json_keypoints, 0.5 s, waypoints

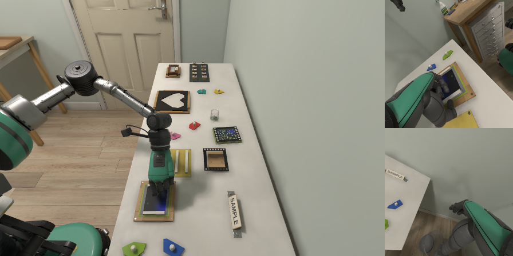R 572 -98 1044, 0 -1 -100, 99 -11 0, 96, tips 15 -12 123, 21 106 124, 4 106 125, -13 107 122, -28 104 102. L 555 260 812, 0 1 -100, -24 97 1, 9, tips 18 -30 107, 18 -64 108, 6 -43 74, -10 -42 64, -22 -40 58. Base. Camera 730 -74 1410, -14 72 -68, 98 20 1
{"right": {"points": [571.9, -97.1, 1164.2, 514.1, -91.7, 1044.2, 629.4, -104.0, 1044.2], "thumb": [15.0, -12.1, 123.1], "index": [21.1, 105.7, 124.2], "middle": [4.0, 106.3, 125.3], "ring": [-12.5, 106.7, 121.6], "little": [-28.1, 104.4, 102.2]}, "left": {"points": [555.5, 258.8, 931.8, 551.5, 273.9, 811.9, 558.5, 245.8, 811.7], "thumb": [17.8, -29.6, 106.7], "index": [18.1, -63.8, 107.7], "middle": [5.9, -43.4, 73.8], "ring": [-9.9, -41.5, 64.1], "little": [-22.0, -40.2, 58.2]}, "base": [0.0, 0.0, 0.000]}

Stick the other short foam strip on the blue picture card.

{"right": {"points": [571.8, -97.1, 1164.2, 514.0, -91.8, 1044.2, 629.3, -104.1, 1044.2], "thumb": [14.9, -12.0, 123.1]}, "left": {"points": [550.9, 274.7, 928.1, 546.8, 289.8, 808.2, 553.8, 261.6, 807.9], "index": [17.7, -63.9, 107.0], "middle": [6.3, -43.8, 73.5], "ring": [-9.9, -40.5, 65.0], "little": [-21.4, -39.7, 58.9]}, "base": [-0.1, 0.0, 0.000]}
